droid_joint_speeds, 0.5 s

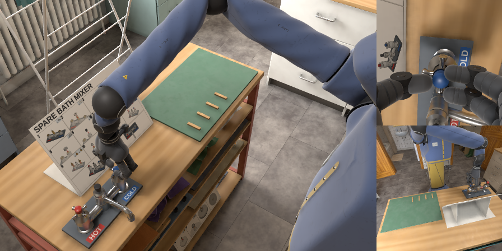R joints 111 3 -113 92 -70 14 1, 765 137 125, 9 -5 -99, -99 6 -9, 13, tips 0 -20 159, 15 16 160, -15 16 160. Torso joints 688. Base. Camera 175 694 1192, 33 -58 -74, -88 -48 -1

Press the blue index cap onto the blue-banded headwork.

[0.10, 0.01, 0.00, 0.02, 0.00, 0.09, 0.00, 0.69, 0.000, -0.028, 0.002, 0.000, 0.032, 0.000, 0.000, 0.031, 0.000, 0.001, 0.000, 0.000, 0.000]
